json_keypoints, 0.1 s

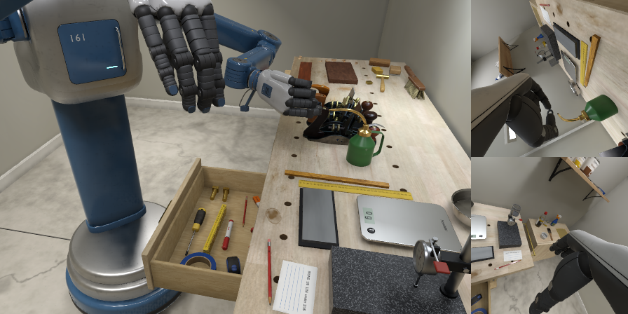R 838 5 681, 0 0 -100, 100 0 0, 136, tips 21 -15 175, 30 148 177, 6 149 178, -18 150 173, -40 147 146. L 681 498 461, 49 85 -16, -87 50 0, 3, tips 24 -48 155, 26 -82 157, 9 -62 94, -14 -59 84, -31 -58 76. Camera 1337 -226 873, -71 46 -53, 55 84 0
{"right": {"points": [838.2, 5.7, 800.7, 759.7, 5.4, 680.9, 916.0, 5.5, 680.5], "thumb": [21.2, -15.5, 175.3], "index": [29.9, 148.4, 177.0], "middle": [5.6, 149.1, 178.0], "ring": [-17.8, 149.7, 172.7], "little": [-39.9, 147.0, 145.9]}, "left": {"points": [621.4, 395.7, 480.9, 670.5, 504.1, 461.4, 690.6, 492.5, 461.4], "thumb": [23.5, -47.7, 155.2], "index": [25.5, -82.5, 156.6], "middle": [9.2, -62.1, 94.2], "ring": [-13.9, -59.4, 83.7], "little": [-30.8, -57.7, 75.9]}}

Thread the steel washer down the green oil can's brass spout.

{"right": {"points": [838.4, 5.7, 800.5, 760.0, 5.5, 680.7, 916.3, 5.6, 680.4]}, "left": {"points": [624.1, 400.1, 471.3, 674.7, 507.6, 451.8, 692.0, 497.6, 451.8], "thumb": [24.5, -51.7, 153.6], "index": [25.8, -79.2, 155.3], "middle": [9.2, -62.8, 95.8], "ring": [-14.0, -59.3, 84.8], "little": [-30.4, -57.7, 76.3]}}
